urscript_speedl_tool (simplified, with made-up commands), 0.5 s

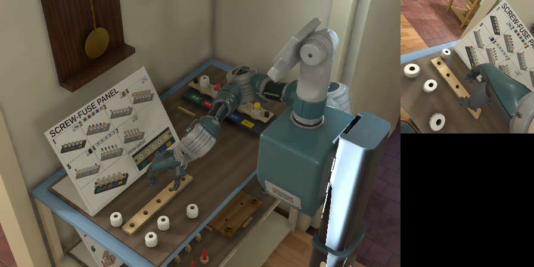R -106 1194 1089, 1 100 0, -96 1 29, 47, tips 14 16 125, 24 78 125, 7 78 125, -10 40 66, -22 39 60. Base. Camera 1309, 0 67 74, 100 0 0

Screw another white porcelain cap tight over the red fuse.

speedl(in_tool([0.148, 0.170, 0.019, -0.01, 0.01, -0.72]), a=5)
rq_move(129)
set_thumb([0.000, 0.000, 0.000])
set_index([0.000, 0.000, 0.000])
set_middle([0.000, 0.000, 0.000])
set_ring([0.000, 0.000, 0.000])
set_little([0.000, 0.000, 0.000])
set_base([0.000, 0.000, 0.000])
